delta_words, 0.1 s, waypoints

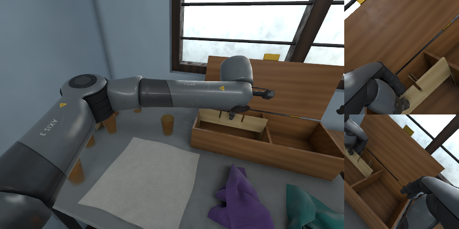R 447 213 274, -1 100 -1, 13 1 99, 96, tips 17 -13 122, 29 106 123, 6 107 125, -18 107 121. L 224 322 470, 1 100 4, -44 4 -90, 0, tips 17 -38 123, 24 -54 125, 6 -53 124, -13 -51 120. Base. Head 17 34. Camera 440, 0 56 83, 100 0 0

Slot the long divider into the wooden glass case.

R left 1 L down 13 near 1 open 1t502475490i499518492m500505498r500504498 B500500500 E499501
